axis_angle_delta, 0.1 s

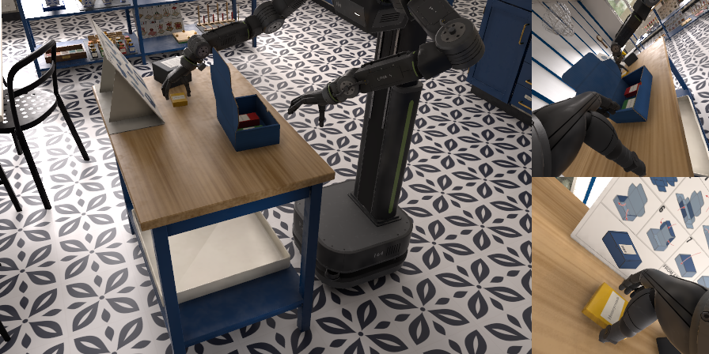R 649 -301 808, 0 0 -100, 99 -11 0, 69, tips 13 0 105, 17 80 106, 3 81 105, -10 80 102, -23 80 89. L 368 210 917, 15 -18 -97, -56 80 -23, 81, tips 13 10 103, 18 -89 104, 3 -89 105, -11 -90 102, -24 -88 86. Base. Camera 1010 1379 1651, -32 -74 -59, -92 39 0

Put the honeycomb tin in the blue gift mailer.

right position: 0.0 0.0 -1.4; rotation: -0.62 -0.74 -0.27 0.5; gripper: 5.9; thumb: 0.0 1.0 0.1; index: 0.0 -0.6 0.1; middle: 0.0 -0.4 0.0; ring: 0.0 -0.1 0.0; little: 0.0 0.0 0.0
left position: 0.0 0.0 0.0; thumb: 0.0 0.0 0.0; index: 0.0 0.0 0.0; middle: 0.0 0.0 0.0; ring: 0.0 0.0 0.0; little: 0.0 0.0 0.0
base: 0.0 0.0 0.0
